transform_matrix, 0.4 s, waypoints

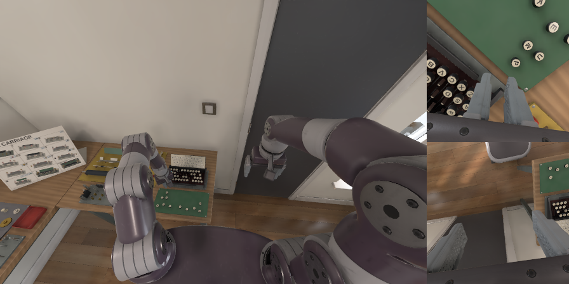R 320 -139 442, 0 0 -100, 0 100 0, 94. L 427 326 58, 1 0 -100, -56 83 -1, 22. Base. Camera 20 7 928, 67 6 -74, 9 -100 0
right matrix: -1.000 0.000 -0.002 0.320 0.000 1.000 0.000 -0.139 0.002 0.000 -1.000 0.442; gripper: 0.094
left matrix: -0.831 -0.556 0.006 0.427 -0.556 0.831 -0.003 0.326 -0.003 -0.006 -1.000 0.058; gripper: 0.022
base: 0.000 0.000 0.000

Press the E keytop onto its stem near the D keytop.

right matrix: -1.000 0.000 -0.002 0.322 0.000 1.000 0.000 -0.139 0.002 0.000 -1.000 0.442
left matrix: -0.204 -0.979 -0.002 0.339 -0.979 0.204 -0.005 0.327 0.005 0.001 -1.000 0.042
